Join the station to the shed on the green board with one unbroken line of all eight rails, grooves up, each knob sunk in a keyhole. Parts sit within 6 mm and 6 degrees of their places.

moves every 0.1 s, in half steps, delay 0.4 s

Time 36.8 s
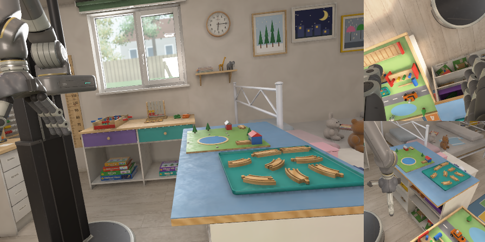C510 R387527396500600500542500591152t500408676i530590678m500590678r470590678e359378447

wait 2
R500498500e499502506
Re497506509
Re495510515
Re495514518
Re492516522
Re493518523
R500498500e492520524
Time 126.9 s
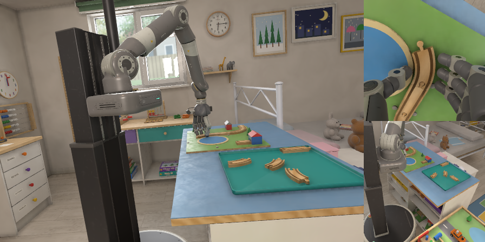C510 R521577571500600500464500593051t500462676i530534678m500536679r470534678e495423526

R534442414500552502500e485450442
R542468392500568502500
R547488383500574500500
R548498381498574500500
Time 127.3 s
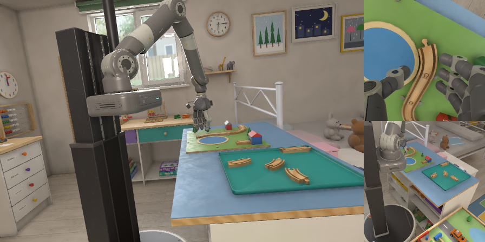C510 R523565566501600500473500596051t500461676i530535678m500536679r470535678e490412517

R548500381498576502500
R548500381500576500500
R548500379500574500500
R546500381498574500500
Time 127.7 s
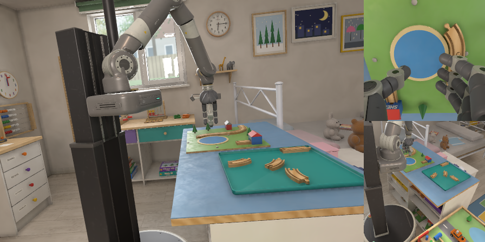C510 R532558542500600500523499597050t500462676i530535678m500535679r470535678e490406506

R547500383498576500500
R548500381500576500500
R548500381500574500500
R548500381500574500500
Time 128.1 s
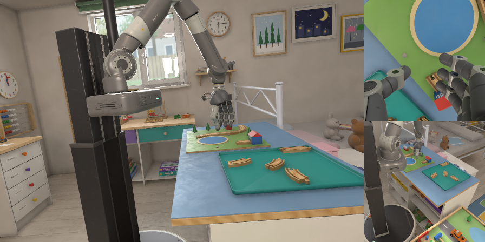C510 R543558516500600501573500568050t500462676i530535678m500535679r470535678e494405496

R547500383498574500500
R546500381498576500500
R548500381500574498500e530524476
R548502381500574498500e532530477
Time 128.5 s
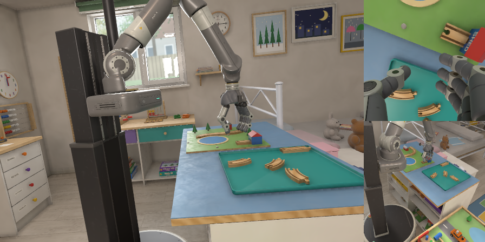C510 R553558489499600501599500515050t500462676i530535678m500535679r470535678e499408487

R547512385498574498500e539540472
R542524392498568500500e543550469
R531542419500546500500e542552474
R521554449500524498500
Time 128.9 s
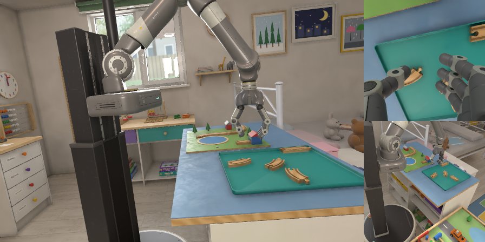C510 R564558462500600501591500458050t500462676i530535678m500535679r470535678e506414481

R510546476498510498500
R503532493
R500516500
hold
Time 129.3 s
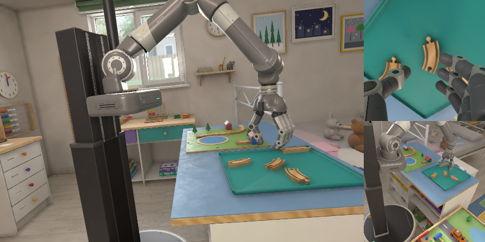C510 R572565442499600501564501423050t500462676i530535678m500535679r470535678e516425475

hold
hold
R500516500
R500532500
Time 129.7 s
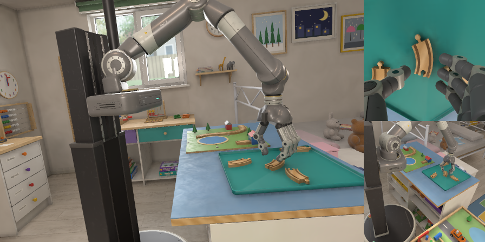C510 R573571440499600500562500422050t500462676i530535678m500535679r470535678e518428474

R500536500
R502530502
R500524502
R500518500
